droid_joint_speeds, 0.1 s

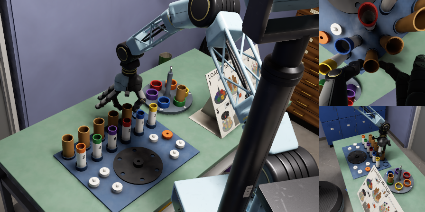R joints -7 56 16 84 -20 43 -40, 790 233 963, 0 0 -100, 30 95 -1, 38, tips 0 -33 176, 30 120 161, 0 28 178, -30 120 161. Torso joints 666. Camera -465 525 2007, 74 -26 -62, -25 -96 10

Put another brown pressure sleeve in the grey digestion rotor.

[0.04, -0.15, 0.05, 0.01, 0.04, 0.14, -0.04, 0.86, 0.000, 0.016, -0.002, 0.000, -0.033, 0.022, 0.000, -0.013, 0.000, 0.000, -0.033, 0.022, 0.001]
